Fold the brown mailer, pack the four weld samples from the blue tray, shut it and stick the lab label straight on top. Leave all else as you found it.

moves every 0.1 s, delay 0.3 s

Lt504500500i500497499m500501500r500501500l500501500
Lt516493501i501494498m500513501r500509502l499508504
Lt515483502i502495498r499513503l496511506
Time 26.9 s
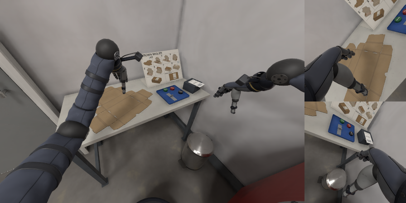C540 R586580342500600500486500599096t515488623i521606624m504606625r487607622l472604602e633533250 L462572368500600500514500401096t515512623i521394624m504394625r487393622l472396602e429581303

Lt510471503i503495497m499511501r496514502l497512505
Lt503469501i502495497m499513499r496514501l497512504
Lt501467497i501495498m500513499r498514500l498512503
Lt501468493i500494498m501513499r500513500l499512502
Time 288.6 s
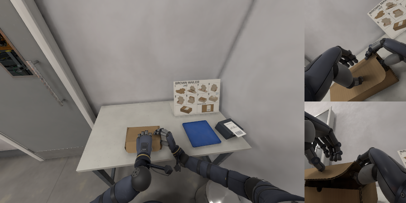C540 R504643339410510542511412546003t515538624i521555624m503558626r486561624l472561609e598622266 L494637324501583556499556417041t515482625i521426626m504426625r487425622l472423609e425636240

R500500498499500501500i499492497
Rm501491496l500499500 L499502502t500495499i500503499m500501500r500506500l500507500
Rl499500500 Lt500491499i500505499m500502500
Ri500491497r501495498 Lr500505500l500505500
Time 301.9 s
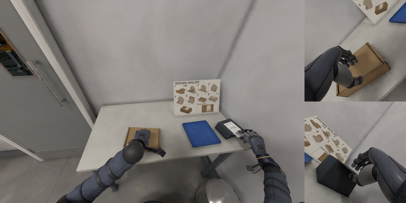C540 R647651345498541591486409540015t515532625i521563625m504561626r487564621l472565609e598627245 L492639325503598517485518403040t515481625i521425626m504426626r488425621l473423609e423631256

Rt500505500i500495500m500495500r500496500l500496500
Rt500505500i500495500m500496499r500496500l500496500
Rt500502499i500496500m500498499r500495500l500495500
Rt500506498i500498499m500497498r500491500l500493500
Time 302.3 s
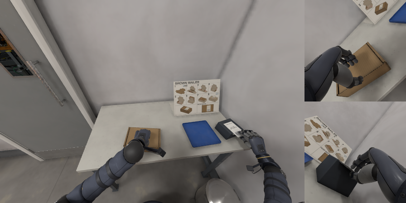C540 R647651345498541591486409540003t515538625i521557625m504554626r487559621l472560609e598627245 L492639325503598517485518403040t515481625i521425626m504426626r488425621l473423609e423631256

Rt501510496i500496498m500496498
Rt501513495i499495497m500495497
Rr501498499
Ri499494498r501498499
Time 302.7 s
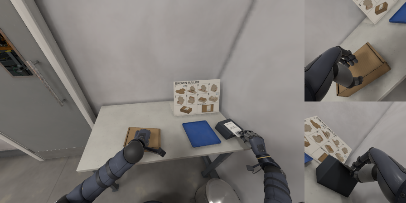C540 R647651345498541591486409540000t515539625i521554626m504553626r487553622l472553609e598627245 L492639325503598517485518403040t515481625i521425626m504426626r488425621l473423609e423631256

Rt501511496i500494498
hold
hold
hold
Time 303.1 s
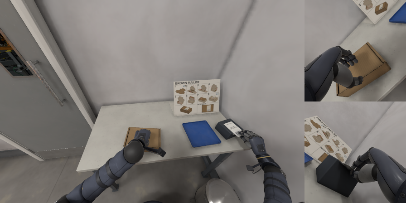C540 R647651345498541591486409540000t515541624i521554625m504553626r487549622l472550609e598627245 L492639325503598517485518403040t515481625i521425626m504426626r488425621l473423609e423631256

Re509494493
Re516490488
Re517489489
Re516489491
Re517487492
Re517486494
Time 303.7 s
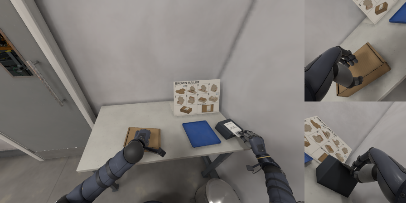C540 R647651345498541591486409540000t515541624i521554625m504553625r487549622l472550609e602624242 L492639325503598517485518403040t515481625i521425626m504426626r488425621l473423609e423631256

Re517486495
Re516486497
Re515486499
Re515485501
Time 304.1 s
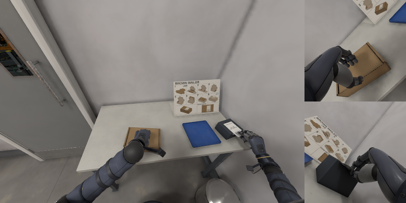C540 R647651345498541591486409540000t515541624i521554625m504553625r487549622l472550609e609619239 L492639325503598517485518403040t515481625i521425626m504426626r488425621l473423609e423631256

Re515485502
Re514485503
Re514484505
Re513484507
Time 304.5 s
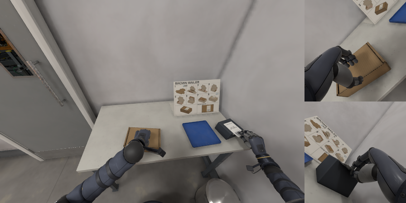C540 R647651345498541591486409540000t515541624i521554625m504553625r487549622l472550609e615613238 L492639325503598517485518403040t515481625i521425626m504426626r488425621l473423609e423631256

Re512485508
R500498500e510485506 L496500502500503500500t500497499i500502499m500502499r500502500l500502500
R500493499e509486500 L485499507500510501500t500493499i500505499m500503499
R501487498e509487494 L475498511500516501500t500498500i500501500m500501500
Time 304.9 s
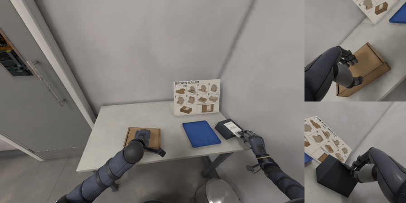C540 R647651345498540591486409540000t515541624i521554625m504553625r487549622l472550609e621606240 L492639325503598517485518403040t515481625i521425626m504426626r488425621l473423609e423631256

R500484498t501510497m501497499e508488491 L471497512499519500500t500496500i500502500m500501500
R500479499501500500500e509484491 L471497512499519500500t500502500i500499500m500499500
R499468500502500501500 L472497513500519500500t500502500
R493463501502500501500 L473497513500519500500
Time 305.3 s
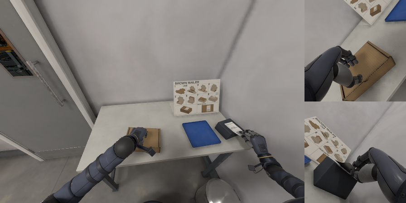C540 R647648344498541591486409540000t515542624i521554625m504552625r487548621l472550609e625600240 L485639328504599516468517407034t515477624i521428625m504428625r488427621l473425609e414627256

R479467501502501501500 L472497512499519500500
R466477500502502500500 L471497512499519500500m500501500
R459488499502503500500 L471497513499519499500
R456496498501503500500 L473498513499519499500
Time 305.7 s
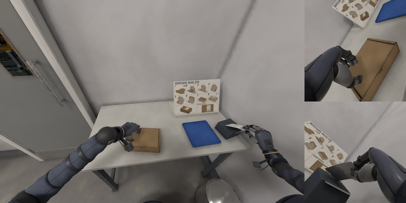C540 R646636344498539592487409539000t515542624i521554625m505552626r488548621l472550609e630590235 L474638333508599514446516418036t515478624i521428625m504427625r488427621l473425609e397617258

R455499498501503500500e489516482 L473498512500519500500
R455499497501503500500e486519484 L473497512500519500500
R455500497500502500500e483524484 L472497513499519500500
R455499498500502500500e479527485 L473498513499519500500
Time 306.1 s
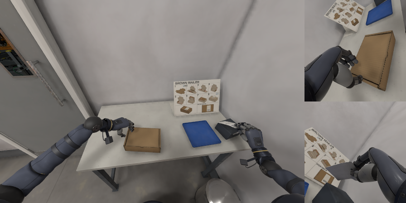C540 R627630344503538593489408538000t515542624i521554625m505552626r488548621l472550609e628591226 L461636339512599510422515439035t515478624i521428625m504428625r488427621l473425609e387606260

R455499498500502500500e476529487 L473498512500519501500
R454499498501503501500e473529489 L473497512500520501500
R455500497501503500500e470531490 L473498513500520501500
R455500497500502500500e466530491 L478498511500516500500
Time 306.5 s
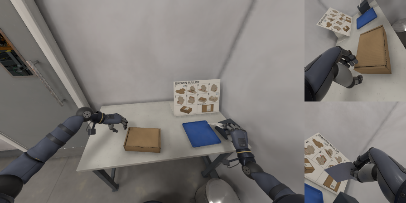C540 R608629343507537593491408538000t515542624i521554625m505552626r488548621l472550609e621601219 L449635344514599506408515463035t515478624i521428625m504428625r488427621l473425609e385601264

R454500498500502500500e463530492 L488499505499508500500
R454498498500503500500e460528494
R455499497500503500500e458526495 L500500500
R455499497500502500500
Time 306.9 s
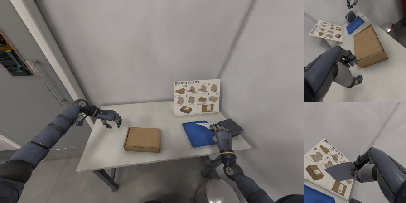C540 R590629342510537592493408538000t515542624i521554625m505552626r488548621l472550609e607615214 L439635349514599502402514486035t515478624i521428625m504428625r488427621l473425609e388597272

R455500498500502500500
R455499498501503500500e461516500
R455499498501503500500e470512504
R455499498500502500500e481509509
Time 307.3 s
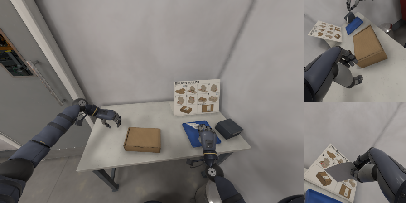C540 R568629341515537592494408538000t515542624i521554625m505552626r488548621l472550609e588626211 L438634349514599501402514488035t515478624i521428625m504428625r488427621l473425609e389596273

R455500498500502500500e490507514
R455500498500503500500e494507519
R455500498500503501500e494508523
R455500498500503501500e493509526
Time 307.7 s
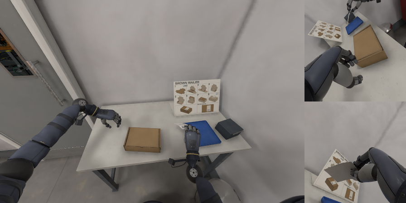C540 R548628340519536591496407538000t515542624i521554625m505552626r488548621l472550609e574632213 L438634349514599501402514488035t515478624i521428625m504428625r488427621l473425609e389596273

R455500498500503500500e491509529
R455499498500502500500e488508532
R455499498500502500500e485507534
R455500498500503500500e478505531
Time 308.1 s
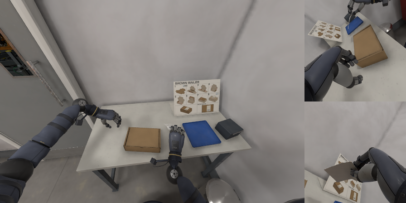C540 R531628339523536590498407538000t515542624i521554625m505552626r488548621l472550609e571636223 L438635349514599501402514488035t515478624i521428625m504428625r488427621l473425609e389596273

R455500498500503500500e467504521
R455499498500503500500e460502512
R454499498500502500500t501508497i500493497m500496498e460500513
R456503498500502500500e468498523
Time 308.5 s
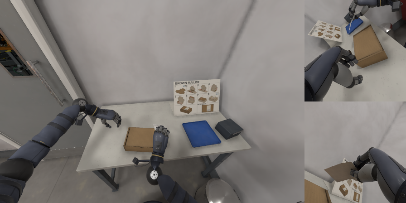C540 R509628338528536589500407537000t515542624i521554625m505552626r488548621l472550609e563639236 L438634349514599501402514488035t515478624i521428625m504428625r488427621l473425609e389596273

R463511498500502500500e476497529 L500500500500501500500
R473514499499502500500e483496525
R487509500 L501500500
hold
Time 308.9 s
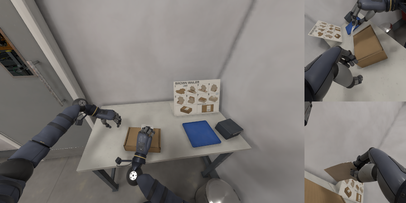C540 R490629337532535588501407537000t515542624i522554625m504552626r488548621l472550609e547639244 L438634349514599501402514488035t515478624i521428625m504428625r488427621l473425609e389596273

hold
hold
hold
hold
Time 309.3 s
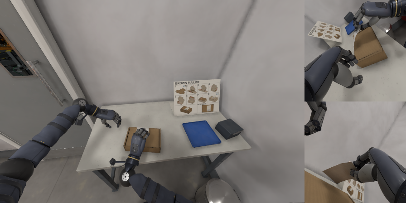C540 R485632337533536587502407537000t515542624i522554625m504552626r488548621l472550609e542638251 L438634349514599501402514489035t515478624i521428625m504428625r488427621l473425609e389596273

hold
R500500500
hold
hold
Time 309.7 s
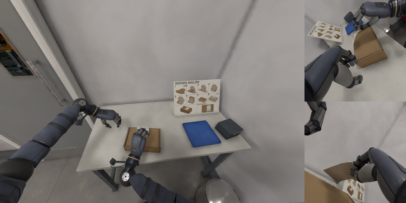C540 R485632337533536587502407538000t515542624i522554625m504552626r488548621l472550609e542638250 L438635349514599501402514489035t515478624i521428625m504428625r488427621l473425609e389596273

R499504500500501496500e501499508 L517502500500501501500
R498508500500503492500e501498515 L534503501500502503500
R498510501500503491500e500497517 L542504501500503504500
R499510501499503492500e500497515 L541504501500503504500
R499511498499502495500e500498511 L541504501500503503500
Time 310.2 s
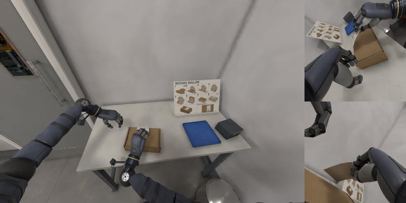C540 R485633337534535587500407538000t515542624i522554625m504552626r488548621l472550609e543638252 L441635349513599501401513489035t515478624i521428625m504428625r488427621l473425609e390597274

R499511496e501499507 L540504501500503503500
R499511495e501499504 L540503500500503503500
R500511495e500499503 L539504500500502503500
R500511495e500499503 L534507499500501503500
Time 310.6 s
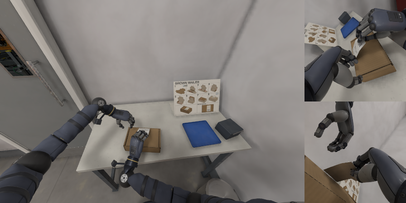C540 R484638336541531585491408538000t515542624i522554625m504552626r488548621l472550609e543637258 L461637349507600500400507494035t515478624i521428625m504428625r488427621l473425609e398598280

R500510495e500499503 L528508498500501502500
R500506497e500500502 L525509498500500502500
Re500500501 L523512498
R500500501 L516517498501500501500
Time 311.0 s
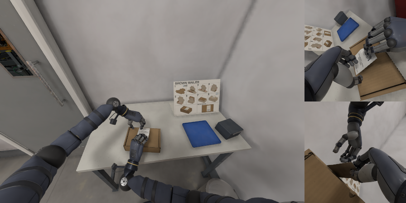C540 R484643334541531585491408538000t515542624i522554625m504552626r488548621l472550609e543636260 L476640349502600500400502497035t515478624i521428625m504428625r488427621l473425609e407599286

R500500503e501498507 L509521498
R499500504e501497511 L504518499
R500500503e501498509 L501512500500500500500
R501501502e501499505 L499509500
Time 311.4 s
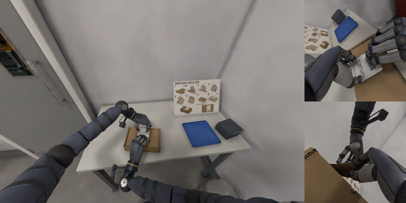C540 R484644334541532585491408538000t515542624i522554625m504552626r488548621l472550609e543636260 L484646349500600500400500497035t515478624i521428625m504428625r488427621l473425609e413601288

L499510499
L499510498i501499501
Li502499501
Lt500497500i501499501
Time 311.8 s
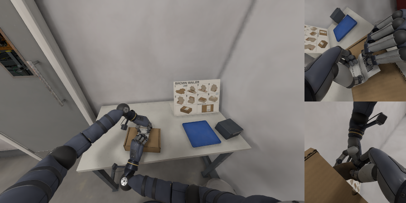C540 R484644335541531585491408538000t516542624i522554625m504552626r488548621l472550609e543635264 L485649349501600501400501497035t515479624i520428625m504428625r488427621l473425609e415603288

Lt501493499i501502500m500502500
R500500501t500506498i499495498 Lt500492499
R500499501t500502499i500498499m500499499 Lt500493499m500501500
Rt500499500i500501500m500501500r500501500l500501500e502498505 Lt500498500
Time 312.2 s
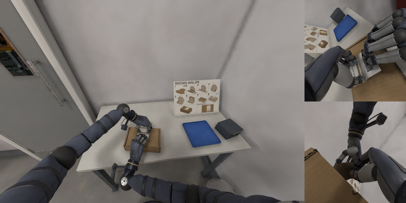C540 R484644335541531585491408538000t516542624i522554625m504552626r488548621l472550609e543635264 L485650350501600501400501497035t515478624i520428625m504428625r488427621l473425609e415603288

R500498501t500498500i500502500m500502500r500503500l500503500 Lt500501500i501501500m500499500
R500496501t500497500i500504500m500504500r500504500l500504500 Lt500502500i501500500
R500496501t500495500i500505500m500505500r500505500l500505500 Lt500503501
R500496501t499486500i500512500m500511499r500515501l499514500 Lm500498501
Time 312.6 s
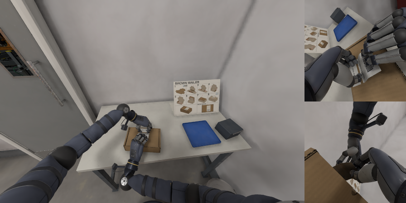C540 R484644335541532585491408538000t516541624i522554625m504553626r488548621l472550609e543635265 L485650349501600501400501497029t515473623i520429625m504430625r488427621l473425609e415603288

R500496501t499484500i500509501m500511500r500512500 Lt500503501
R500497500t498485500 Lt500504501
R501498499r500506500l501506500
R501499497t497494500i499501500 Li501499501
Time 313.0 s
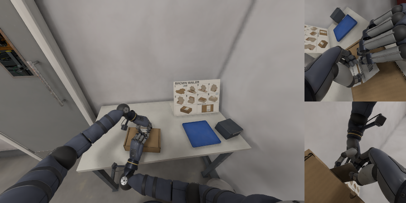C540 R484642335541532585491408538015t517532624i522563625m504562625r488559621l472561609e544635266 L485650349501600501400501497029t515474623i520429625m504430625r488427621l473425609e415603288

R500499496t496498500
R500499495
R500499494t495503500
R499499494t495505499
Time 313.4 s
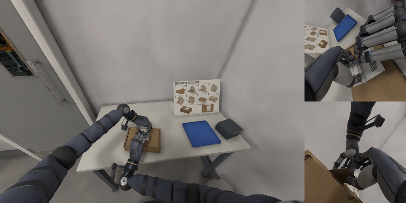C540 R484641335541532585491408538033t518520624i521567626m504567625r488567621l473569609e544635265 L485650349501600501400501497030t515474624i520429625m504430625r488427621l473425609e415603288

R499498494t495506499
R498498493t495507499
R498498490t495508499
R498497487t495508499
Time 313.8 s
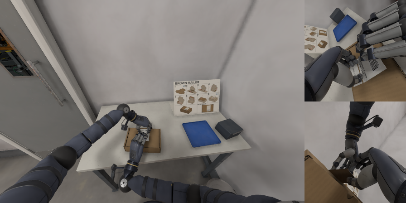C540 R484641333542531585491408538032t517520625i521567626m504567625r488567621l473570609e544635265 L485650349501600501400501497031t516475624i521429625m504429625r488427621l473425609e415603288

R498496486t495508498
R498497488
R498498492t496507498
Re500500501
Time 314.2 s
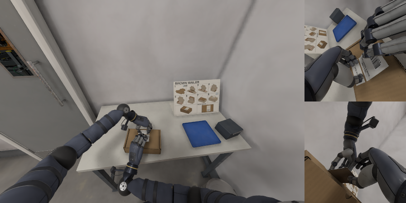C540 R484641330542531585491408538028t515524625i521567626m504567625r488567621l473570609e545636263 L485650349501600500400501497032t518476624i521429625m504429625r488427621l473425609e415603288

hold
Rt496507498
Rt496507498
hold
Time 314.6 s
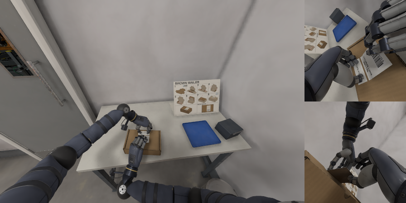C540 R484640328542531585491408538027t515525625i521567626m504567625r488567621l473570609e545636262 L486650349501600500400501497032t518476624i521429625m504429625r488427621l473425609e415603288

Rt497506498 L498510501
L498511501
Rt498504498 L498512501
R498499497
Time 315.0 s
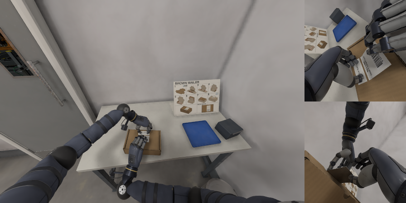C540 R484640328542531585491408538025t514527624i521567626m504567625r488567621l473570609e545636263 L486650349501600500400501497032t518476624i521429625m504429625r488427621l473425609e415603288

R498499495
R498498494t499504499
R498498494
R498498493
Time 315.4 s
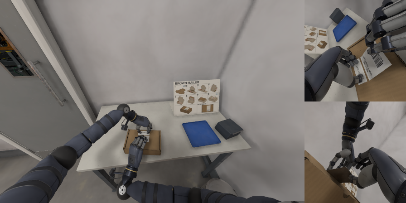C539 R484640327542531585491408538025t514527624i521567626m504567625r488567621l473570609e545636263 L486650349501600501400501497032t518476624i521429625m504429625r488427621l473425609e415603288

R498498493t498505499
R498498493t499502500
R499500496t501497501
R499501498t502496501
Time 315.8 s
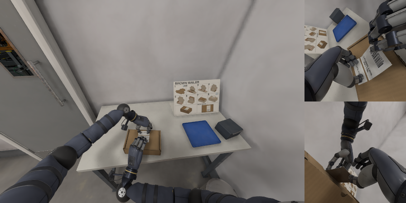C539 R484639325541531586491408538023t514529623i521567626m504567625r488567621l473570609e545636262 L486650349501600501400501497032t518476624i521429625m504429625r488427621l473425609e415603288

R500500498
R500500497
R500500498
hold
